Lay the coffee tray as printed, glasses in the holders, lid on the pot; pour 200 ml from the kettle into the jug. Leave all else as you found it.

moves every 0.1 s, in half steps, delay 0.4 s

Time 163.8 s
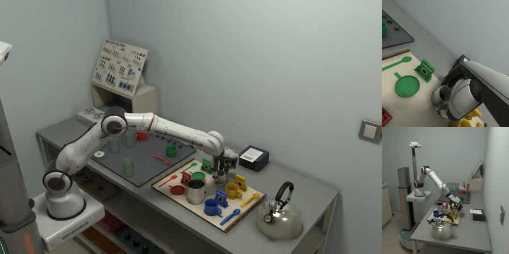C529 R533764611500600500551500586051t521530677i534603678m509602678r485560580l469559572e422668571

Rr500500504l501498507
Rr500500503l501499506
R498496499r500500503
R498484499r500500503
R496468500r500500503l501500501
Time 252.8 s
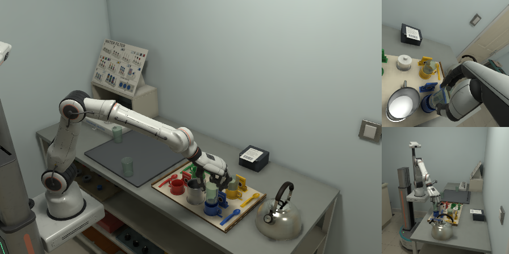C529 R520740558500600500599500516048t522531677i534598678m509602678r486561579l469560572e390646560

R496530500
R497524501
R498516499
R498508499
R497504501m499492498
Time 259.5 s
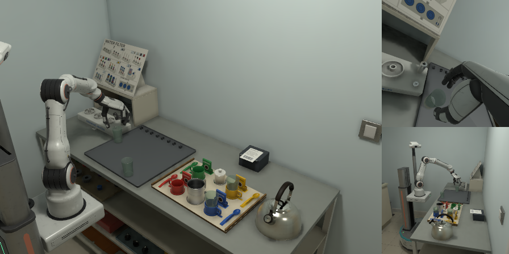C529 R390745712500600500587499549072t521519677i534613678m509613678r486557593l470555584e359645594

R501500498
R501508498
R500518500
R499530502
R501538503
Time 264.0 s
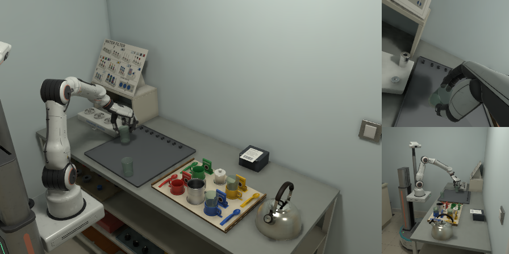C529 R409750699500600500590500544049t522529677i534599678m509599678r486558581l469558573e363643585

R597486422499510497500
R599484423499508497500
R599484423499508497500
R600484421498510499500
R599486423498510499500
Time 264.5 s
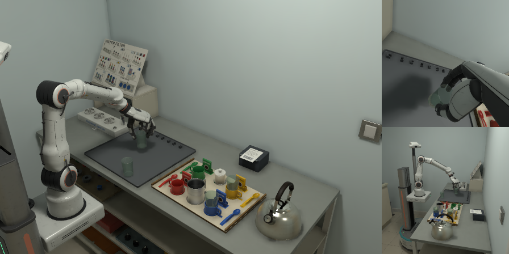C529 R435747678499600500593500537049t522529677i534599678m509599678r486560580l469560572e364641575

R601486424499510497500
R601486424499508497500
R598484425499508497500
R598484425499510497500
R598486425499510497500
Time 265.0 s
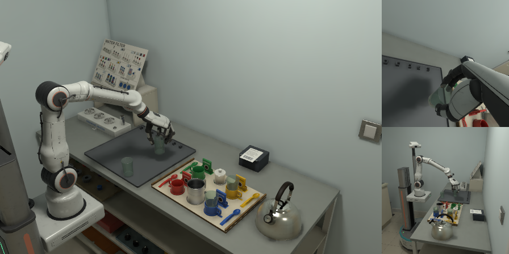C529 R462743656499600500596501529049t522529677i534599678m509599678r486560580l469560572e366641572

R601488424499510497500
R594490427499508497500
R584494433499508497500
R565500448
R542504468499504497500
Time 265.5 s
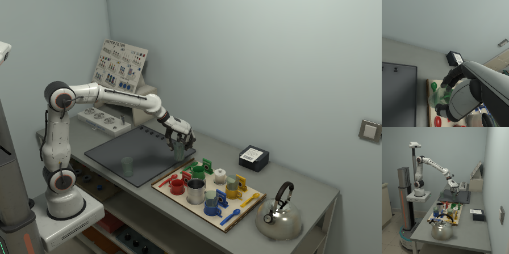C529 R492739633499600500598501521049t522529677i534599678m509599678r486560580l469560572e375642574

R522506484
hold
hold
R497496501499500497500
hold
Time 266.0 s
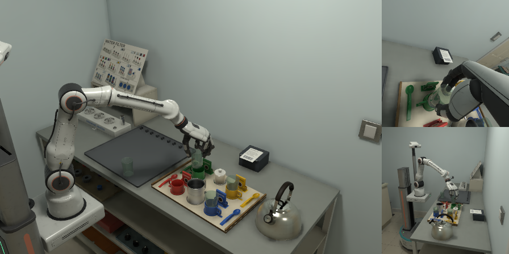C529 R507740621499600501599501516049t521529677i534599678m509599678r486560580l469560572e384645574

hold
hold
hold
R495498502
hold
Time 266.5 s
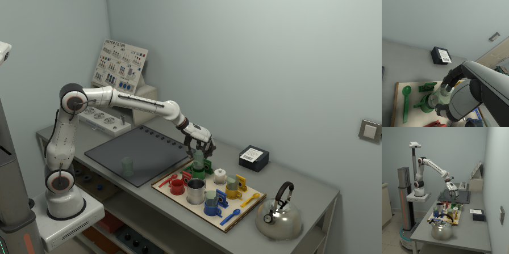C529 R508740621500600500599500516049t521529677i534599678m509599678r486560580l469560572e384645574

hold
hold
R499510502499500497500
R498526504497500494500
R496540503
R496544500
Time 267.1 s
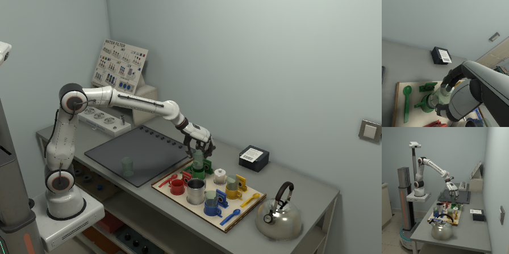C529 R507740621500600500599500516049t521529677i534599678m509599678r486560580l469560572e383644574

R499542497
R499536497
R498524499
R498512499
R498504499
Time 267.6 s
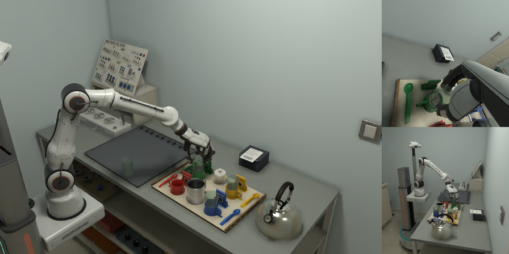C529 R507751622503600498599498516049t521529677i534599678m509599678r486560580l469560572e386645576

hold
hold
Rt501508499i499497499m500495499r500501499
Rt500503500i500499500m500498500
Rt500499500i500501500m500501500r500499500
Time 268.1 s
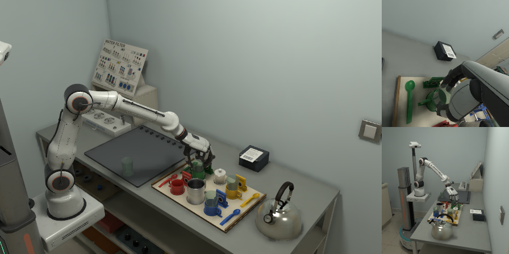C529 R507755622503600498599497516049t521529677i534599678m509599678r486560580l469560572e387646577

Rt500499500i500501500m500501500r500499500
Rt500498500i500502500m500502500
Rt500498500i500503500m500502500
Rt500495500i500507500m500508500r500500502l500499502
Rt500491500i500511500m500511499r500499505
Rt500494500l501497507
Rr500498509l501499504
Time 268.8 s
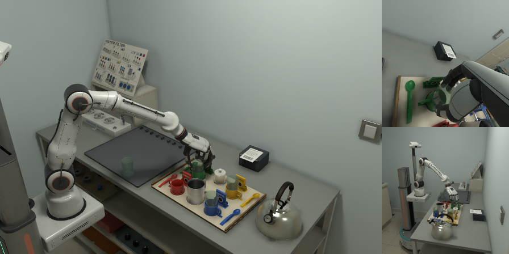C529 R507755622503600498599497516053t521527677i534602678m509602678r486560580l469560572e387646577

Rm500501500l501498507
Rr500499506l501499506
R498496499
R498484499r500500503
R498470499l500500501
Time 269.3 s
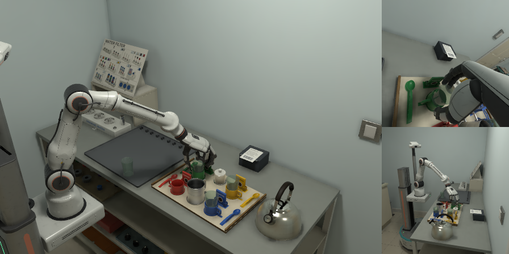C529 R507755622503600498599497516072t521520677i534613678m509613678r486557590l469557579e387646577

R496456500
R488450501500502500500
R463454501500506500500
R433464503499512502500
R404478506499516502500
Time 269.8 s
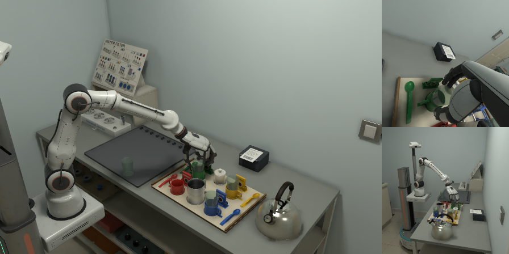C529 R507751622503600498599497516072t521519677i534613678m509613678r486557594l470556584e385645576

R383488509499518502500
R374496509501520503500
R376500508500522504500
R374504509500522504500
R375504509500520504500
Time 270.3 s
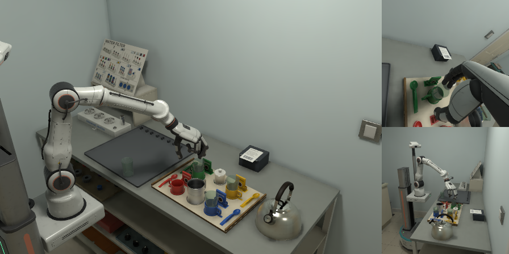C529 R491741623503600498600497506072t521520677i534613678m509613678r486557594l469556584e368641570

R376504508499520506500
R376506508499520506500
R375508509499520506500
R378510509499518506500
R390512508499518506500
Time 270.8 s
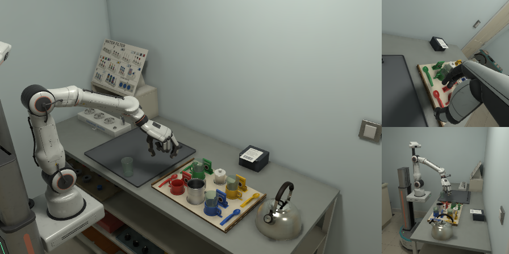C529 R457741626503600500599497486072t521519677i534613678m509613678r486557594l469556584e352641557

R409514506501516507500
R436514505501510507500
R463514501499504506500
R484510501
hold
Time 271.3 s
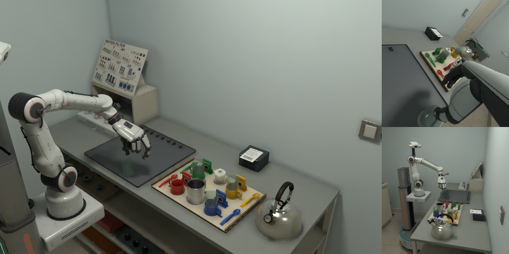C529 R425743629503600500595497468072t521519677i534613678m509613678r486557594l469556584e351642547

hold
hold
hold
hold
R503500499
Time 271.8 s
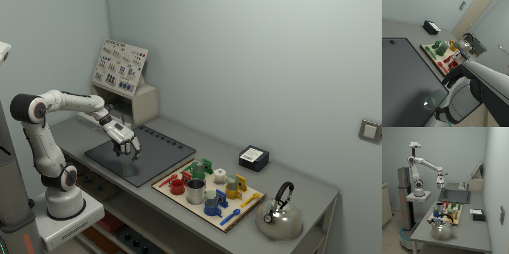C529 R418745630500600500594500465072t521519677i534613678m509613678r486557594l469556584e352642547

hold
hold
hold
R498516499
R497532501
R497542501
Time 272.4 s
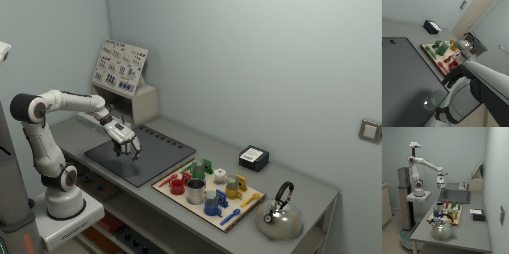C529 R418745630500600500594500465072t521519677i534613678m509613678r486557594l469556584e352642547

R498542499
R498534499
R500524500
R501512498
hold
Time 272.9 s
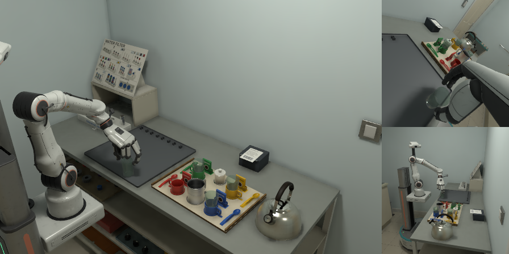C529 R418754630500600500594500465072t521519677i534613678m509613678r486557594l469556584e353641551

hold
R500500500500502500500
hold
hold
Rt500503500i500497500m500498500
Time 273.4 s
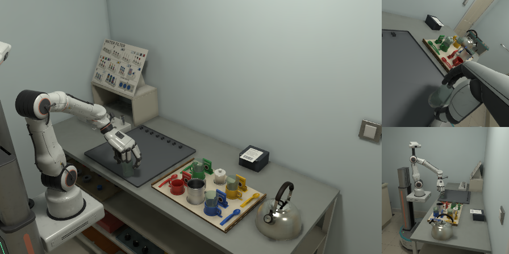C529 R418757630500600500594500465072t521519677i534613678m509613678r486557594l469556584e354641553

Rt500505500i500495500m500495500
Rt500505500i500495500
Rt500505500i500495500m500495500
Rt500504500i500495500m500495500
Rt500504500i500495500
Rt500504500i500495500m500496500
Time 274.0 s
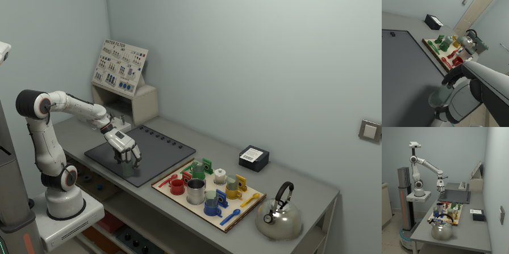C529 R418757630500600500593500464065t521523677i534609678m509610678r486557594l469556584e354641554

Rt500505500i500495500m500496500
Rt500505500i500495500m500496500
Rt500500499i500501500m500495500
Rt500504499i499498500m500499500r500500499
Rt500508498i499496499m500498499r500500497l501500498
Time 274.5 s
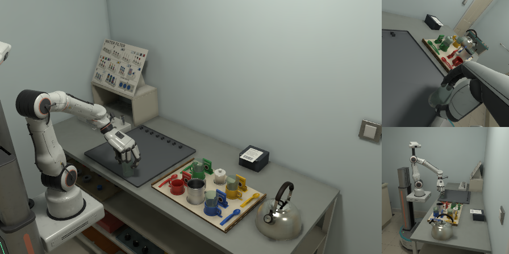C529 R418757630500600500593500464052t521529677i534602678m509603678r486557594l469556584e354641554

R501496498t501512498i499495499m500497499r500500496l501501496
R501488498r500500496
R501478498i500495499m500496499r500500496l501501496
R509476496500498500500r500500496l501501497
R520478488500494500500r500501496l500501497
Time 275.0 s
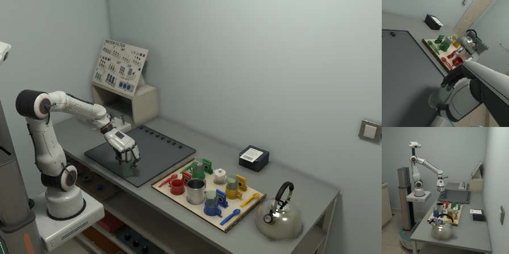C529 R418757630500600500593500464049t521531676i533600678m509601678r486557591l470556582e354641554

R542476477500490500500r499501496l500501497
R563474465501486498500
R577472457501482498500t501510499r500501496l500501497
R583472453501480498500
R582472455501482498500r500501497l500501497
